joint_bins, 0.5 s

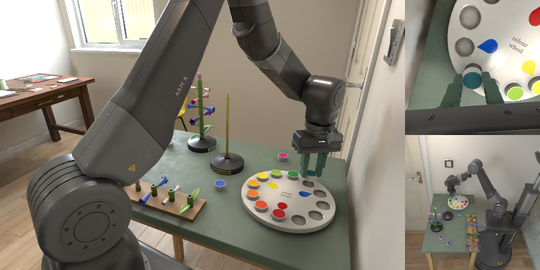R joints 21 49 77 0 54 -55, 557 -256 857, 0 0 -100, -57 82 0, 31. Torso joints 435. Base. Camera -90 -311 1258, 77 48 -43, 51 -86 -3

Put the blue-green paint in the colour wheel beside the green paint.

128 134 129 128 121 128 65 128 128 128 128
